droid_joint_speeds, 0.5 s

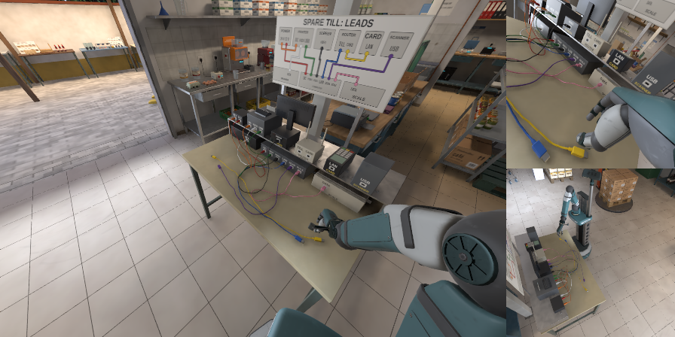R joints -21 15 140 -17 19, 468 184 110, 4 22 -97, 99 11 6, 16, tips 15 25 124, 15 69 126, 6 43 74. Torso joints 657. Base. Head 32 42. Camera 11 218 766, 63 40 -67, 54 -84 0

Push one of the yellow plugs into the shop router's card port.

[0.06, 0.00, -0.13, 0.26, -0.68, 0.84, 0.000, 0.000, 0.000, 0.000, 0.000, 0.000, 0.000, 0.000, 0.000, 0.000, 0.000, 0.000, 0.000, 0.00, 0.00]
